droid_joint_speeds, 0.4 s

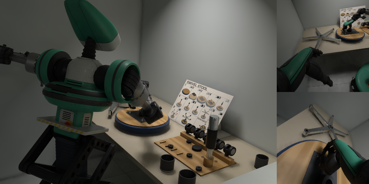R joints 57 11 -43 80 45 -69 -14, 603 34 92, 0 1 -100, 59 81 0, 3, tips 18 33 107, 19 58 108, 7 45 65, -10 42 58, -22 41 53. L joints 79 111 -79 88 147 -68 -45, 371 524 229, -15 -46 -88, -96 29 0, 96, tips 15 12 123, 21 -106 124, 4 -106 125, -12 -107 122, -28 -104 102. Torso joints 142. Base. Camera -989 -841 761, 85 44 -29, 48 -88 5

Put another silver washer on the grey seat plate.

[-0.03, -0.02, -0.02, -0.01, -0.03, 0.04, 0.01, 1.00, 0.000, 0.000, 0.000, 0.000, 0.000, 0.000, 0.000, 0.000, 0.000, 0.000, 0.000, 0.000, 0.000, 0.000, 0.000, 0.00, 0.00, 0.00, 0.00, 0.00, 0.00, 0.00, 0.00, 0.000, 0.000, 0.000, 0.000, 0.000, 0.000, 0.000, 0.000, 0.000, 0.000, 0.000, 0.000, 0.000, 0.000, 0.000, 0.000, 0.000, 0.000, 0.000]
